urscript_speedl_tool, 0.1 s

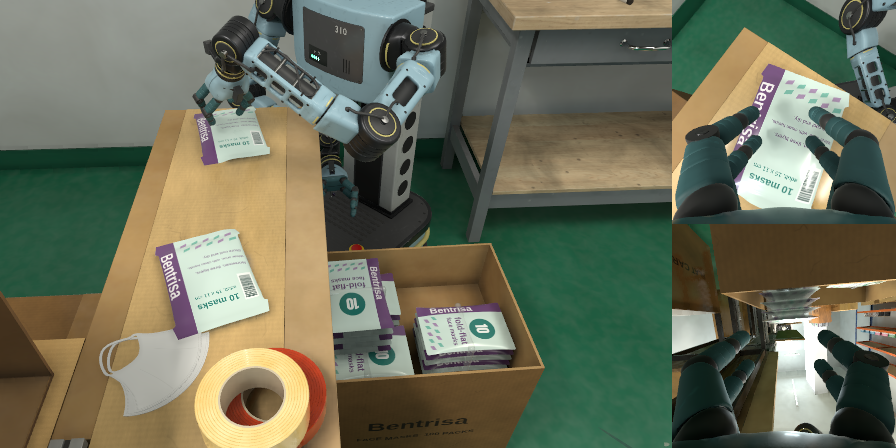R 8 893 1036, 11 26 -96, 99 -7 9, 70, tips 19 -43 131, 19 43 131, -19 43 131, -19 -43 131. L -246 591 1024, -30 87 40, 80 0 60, 50, tips 19 33 131, 19 -33 131, -19 -33 131, -19 33 131. Camera 1397, 0 67 74, 100 -1 0

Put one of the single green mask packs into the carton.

speedl(in_tool([0.000, 0.000, 0.000, 0.00, 0.00, 0.00]), a=5) # right
rq_move(94) # right
set_thumb([0.000, 0.000, 0.000]) # right
set_index([0.000, 0.000, 0.000]) # right
set_middle([0.000, 0.000, 0.000]) # right
set_ring([0.000, 0.000, 0.000]) # right
speedl(in_tool([-0.057, 0.002, 0.104, -0.04, 0.08, 0.09]), a=5) # left
rq_move(152) # left
set_thumb([0.000, -0.052, 0.000]) # left
set_index([0.000, 0.053, 0.000]) # left
set_middle([0.000, 0.053, 0.000]) # left
set_ring([0.000, -0.050, -0.001]) # left
